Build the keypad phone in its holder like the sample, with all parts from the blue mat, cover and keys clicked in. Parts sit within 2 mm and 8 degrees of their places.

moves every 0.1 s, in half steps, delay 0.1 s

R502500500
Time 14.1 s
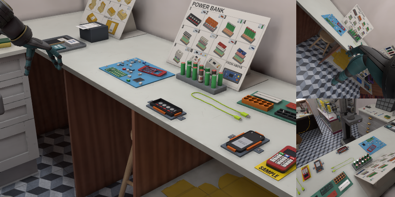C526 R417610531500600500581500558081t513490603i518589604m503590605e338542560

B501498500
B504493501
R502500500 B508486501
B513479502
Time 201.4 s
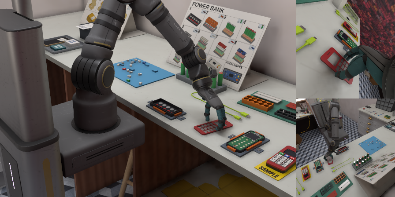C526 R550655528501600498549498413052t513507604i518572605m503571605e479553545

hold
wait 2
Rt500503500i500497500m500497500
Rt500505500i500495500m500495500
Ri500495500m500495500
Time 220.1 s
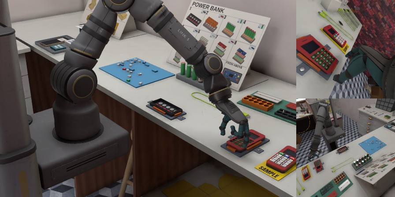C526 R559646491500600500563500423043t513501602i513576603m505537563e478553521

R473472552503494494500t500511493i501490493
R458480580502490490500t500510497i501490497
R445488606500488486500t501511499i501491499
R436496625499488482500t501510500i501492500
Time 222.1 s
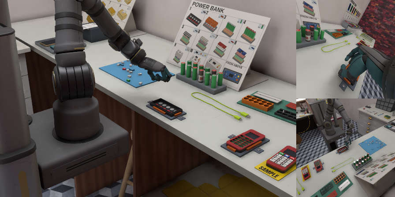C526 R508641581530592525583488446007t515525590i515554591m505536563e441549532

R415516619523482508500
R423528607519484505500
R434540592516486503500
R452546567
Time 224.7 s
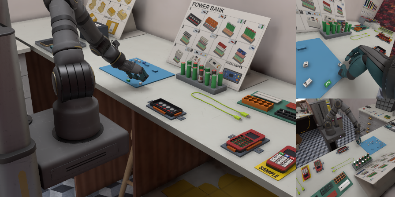C526 R488653610521587544590500457007t515525590i515554591m505536563e433559545

R515518507
R511518506
R508516503
R504512501
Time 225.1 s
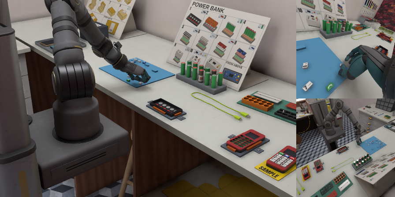C526 R490655611521588544590500457007t515525590i515554591m505536563e433562548

hold
hold
hold
Rt500502500i500498500
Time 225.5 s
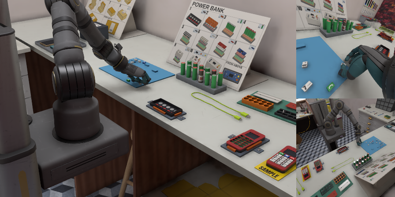C526 R490657611521587544590500457007t515525590i515554591m505536563e433563549

Rt500504500i500496500
Ri500496500
Ri501495500
Rt500502500i501495500
Rt500502500i501495500
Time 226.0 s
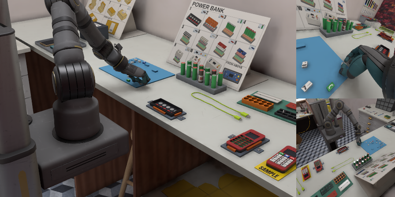C526 R490657611521587544590500457002t515529590i515549591m505536563e433563549

Rt500503500i500495500
Rt500501499i500498499m500500499
Rt500501498m500500497
hold
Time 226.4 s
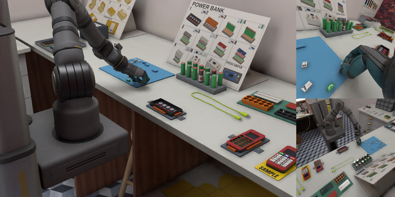C526 R490657611521587544590500457000t515529591i515547593m505536563e433562548

Rt500503498i500497498m500500497
hold
hold
R502496498
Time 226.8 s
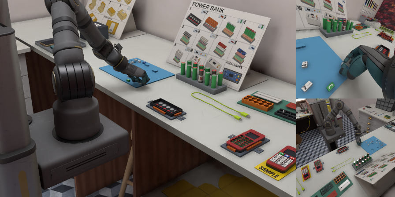C526 R490657611521587544590500457000t514529590i515547592m505537559e433563549

R502494498
R502488498t501503499m500500499
R502482498
R502470498
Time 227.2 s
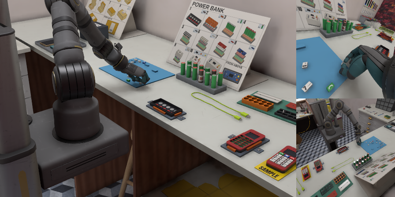C526 R490656611521587544590500457000t515529590i515547592m505537558e433562548

R505460495
R513450484500496502500
R525446470500492502500
R544450447497484504500
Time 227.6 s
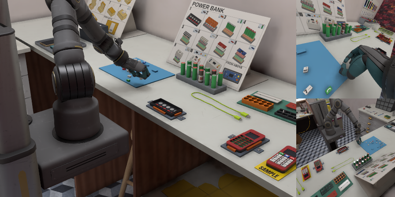C526 R491650610521588544590500457000t515529590i515547592m505537558e434559545

R559458427495480505500
R574470409488474508500
R584482397486470510500
R590490389482468509500
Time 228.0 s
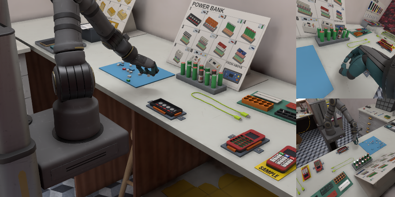C526 R499644599513589543595501468000t515529590i515547592m505537558e439551535

R590496387480468509500
R587498391478470508500
R582500398479470507500
R575500407483474507500
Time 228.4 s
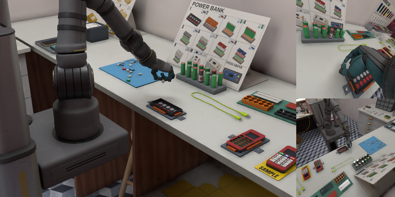C526 R513643582502594534599504484000t515529590i515546592m505537558e447546525

R565498416485476506500
R557498426489478504500
R552498434491480503500
R547500441492482501500
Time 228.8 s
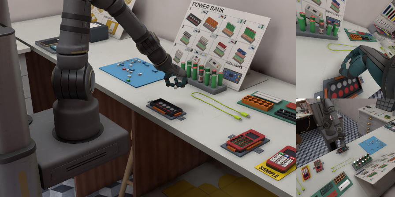C526 R522643569495596527600506496000t515529590i515547592m505537558e453544519

R544498447494486501500
R538498454496488501500
R533498459498488502500
R531500463498488502500
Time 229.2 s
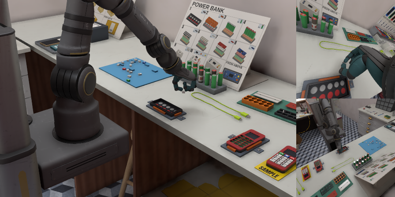C526 R529643561493597524600507504000t515529590i515547592m505537558e457544516

R529500462498488500500
R529500462500488500500
R529500462500490502500
R531500461500490502500t499503499
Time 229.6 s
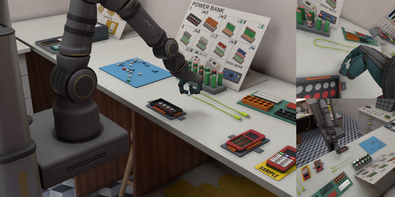C526 R533643555491597522599507510000t515529590i515547592m505537558e460544512

R531500459502488502500
R532500457502488502500
R534500455504488503500
R539500450504486503500
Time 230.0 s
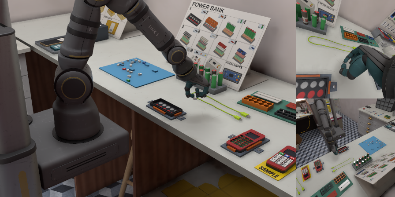C526 R537643549488597522598509516000t514529591i515546592m505537558e464544508

R545500441506484503500
R555500424510480504500
R566498410511476504500
R577498395515472507500e562544399
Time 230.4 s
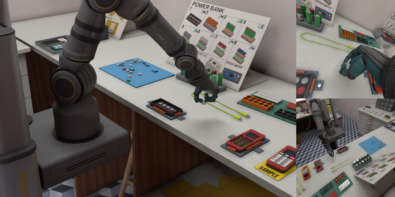C526 R544644540484596524596510525000t514529591i515546592m505537558e470546500

R582498386515470509500e564556397
R585500381515468509500
R583502380513470508500
R579506383509470508500
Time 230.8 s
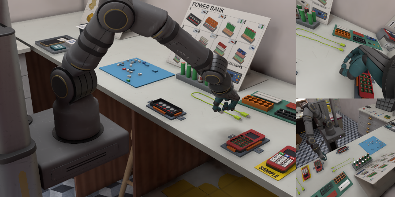C526 R556643523476593528591511541000t514529591i516546592m505537558e479553485

R571512394505474507500
R557522412503478505500
R544532434499482504500
R529538458
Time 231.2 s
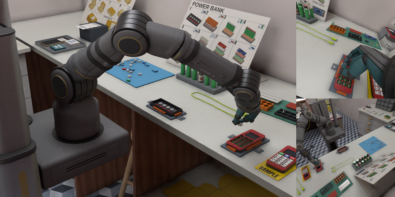C526 R567645507468591527583513554000t514529591i516546592m505537558e489565476

R516542476
R508536491
R502528498
R500518500
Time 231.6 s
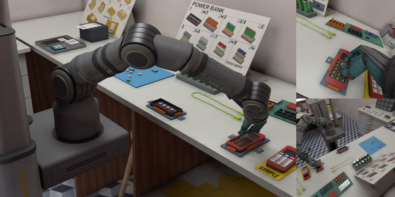C526 R569651503467591526581514557000t514529591i516546592m505537558e494573474

hold
hold
hold
hold
hold
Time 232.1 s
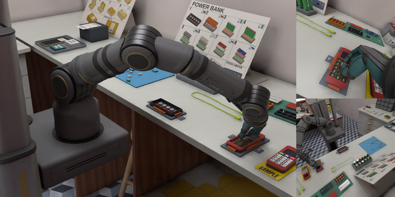C526 R569653503467591525581514557000t514529591i516546592m505537558e494574473

hold
R500500502
R499500504
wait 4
R502498500500498500500
R502496502t502503499
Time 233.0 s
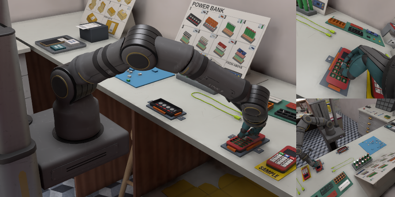C526 R569653503467591525581514557000t514529591i516546592m505537558e494573473

hold
hold
hold
hold
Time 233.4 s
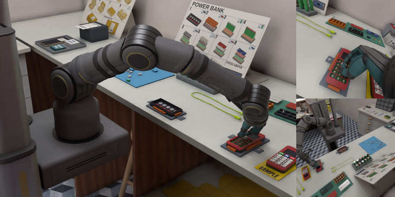C526 R569652503467591525581514557000t515529591i516546592m505537558e495574474

hold
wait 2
R500500498500486498500
R500500498500476498500
R500502498500474498500
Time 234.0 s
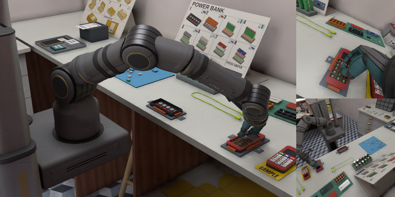C526 R569652503466591525580514558000t515529591i516546592m505537558e495574473

R500504498
R500506500
R500506498
hold
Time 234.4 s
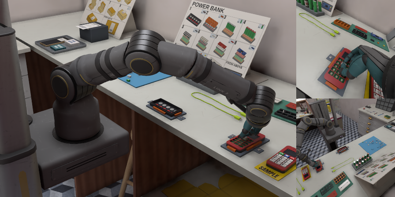C526 R569653503465591521573513567000t515529591i516546592m505537558e497577473

R500504500
R502502502
R501502504502500502500
R501500506503500505500
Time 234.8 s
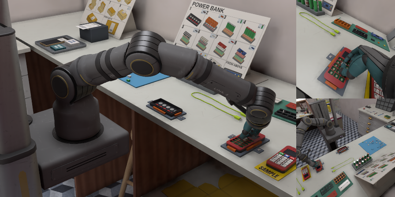C526 R569654502465591521573513567000t515529591i516546592m505537558e497577473

R501500504509500506500t499504498
R502500502519502505500
R502502498528502503500
R501502496535502500500
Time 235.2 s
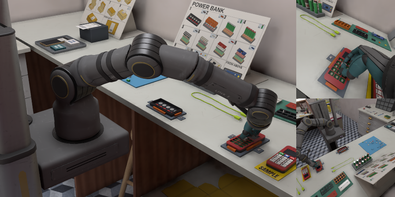C526 R569654503462589525573512567000t514529591i515546592m505537558e498579473

R499502494533500495500
R499502496525500496500
R498504498516500499500
hold
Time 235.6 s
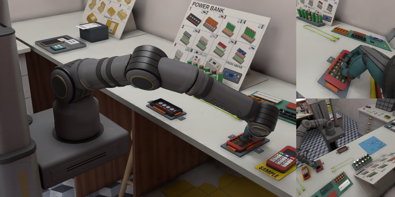C526 R569654503463584540573500568000t514529591i515547592m505537558e497585468

hold
hold
hold
hold
R500500500
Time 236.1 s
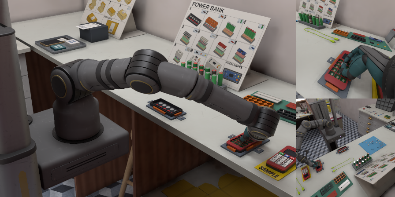C526 R569654503463583543573497568000t514529590i515547592m505537558e497586467

R500496500
R500494500500500500500
R500492500
R502490502
R502490502
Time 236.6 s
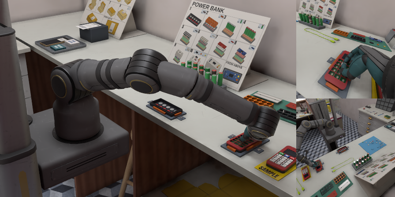C526 R569653503463583543573497568000t514529591i515547592m505537558e497586467

hold
hold
hold
R500498500
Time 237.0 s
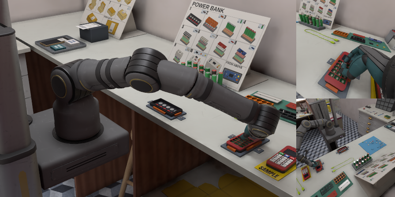C526 R569652503463583543573497568000t514529591i515547592m505537558e497585467

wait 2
R500496500
R500494502
R500488502
R500482502
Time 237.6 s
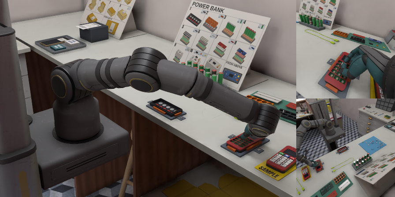C526 R569651503463583543573497568000t514529591i515547592m505537558e497585467

R500474500
R500466502
R495462507500498500500
R489462516500496500500
